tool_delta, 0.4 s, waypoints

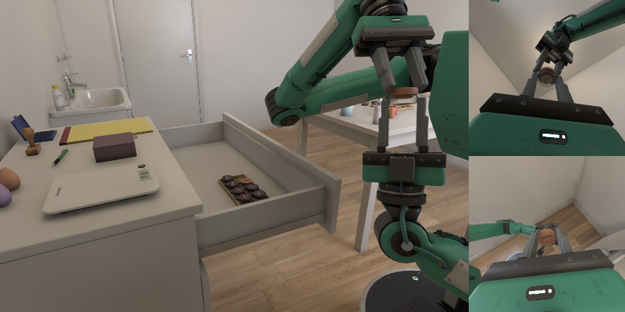R 263 73 463, -1 70 -72, -100 -1 1, 38. L 263 109 454, 1 -95 30, -88 14 46, 38. Camera 461, -1 38 93, 100 3 0

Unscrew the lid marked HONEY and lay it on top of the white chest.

R501500500500500500490 L500500499500501408463
